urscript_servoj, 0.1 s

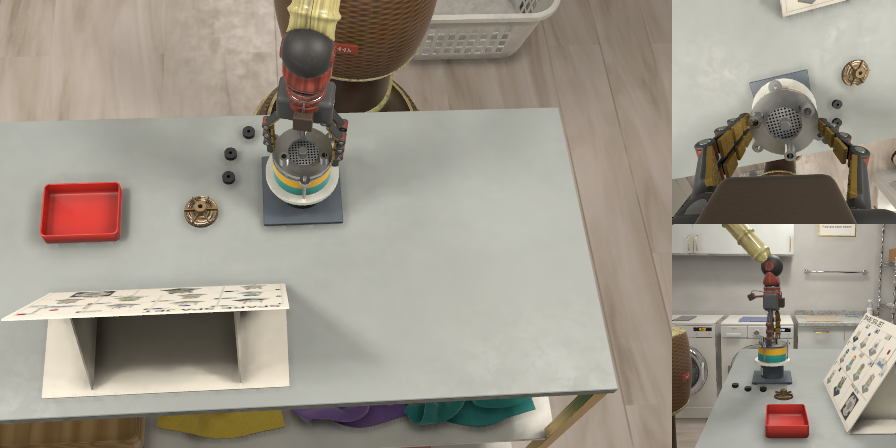R joints 3 11 33 93 0 43 -5, 576 -30 154, 0 0 -100, 4 -100 0, 103. Torso joints 260. Base. Camera 1419 79 1522, -46 -2 -89, -14 99 5
servoj([0.0553, 0.1856, 0.5742, 1.6220, -0.0034, 0.7516, -0.0894])
rq_move(56)
set_torso([0.260])
set_base([0.000, 0.000, 0.0000])

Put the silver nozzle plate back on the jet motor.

servoj([0.0567, 0.1937, 0.5740, 1.6168, 0.0033, 0.7569, -0.0958])
rq_move(68)
set_base([0.000, 0.000, 0.0001])
